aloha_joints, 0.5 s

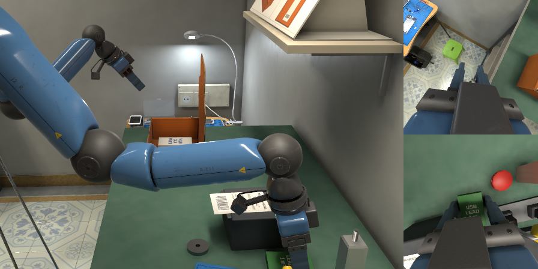R joints 33 32 70 2 -88 -7, 580 -537 18, 22 -10 -97, -45 -90 -1, 66. L joints 22 5 121 14 -90 -19, 542 347 120, 62 0 -78, -1 -100 -1, 30. Torso joints 651. Base. Camera 148 -1030 542, 39 83 -40, 91 -42 1
[0.389, 0.094, 2.108, 0.242, -1.568, -0.324, 0.31, 0.584, 0.556, 1.220, 0.036, -1.536, -0.119, 0.70, 0.651, 0.000, 0.000, 0.000]

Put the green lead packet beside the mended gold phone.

[0.389, 0.094, 2.108, 0.242, -1.568, -0.324, 0.31, 0.584, 0.557, 1.217, 0.036, -1.534, -0.119, 0.60, 0.651, 0.000, 0.000, 0.000]
